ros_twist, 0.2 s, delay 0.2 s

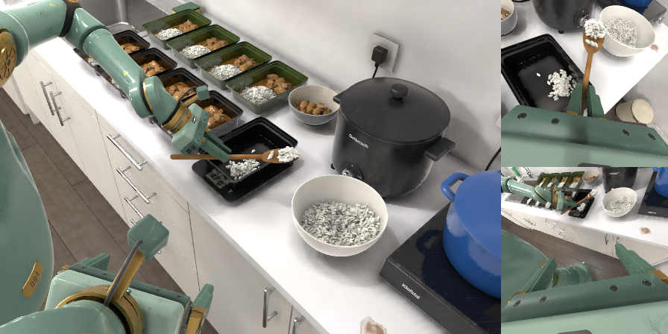R 405 -120 385, 4 74 -67, 98 -17 -13, 110. L 417 375 122, 74 -4 -67, -5 -100 1, 10. Camera 529 -377 814, -5 72 -70, 100 7 1

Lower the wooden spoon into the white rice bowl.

right_twist: {linear: {x: 0.000, y: 0.000, z: 0.000}, angular: {x: 0.00, y: 0.00, z: 0.00}}
right_gripper: {position: 0.110}
left_twist: {linear: {x: -0.073, y: 0.033, z: -0.006}, angular: {x: 0.00, y: -0.01, z: 0.07}}
left_gripper: {position: 0.000}
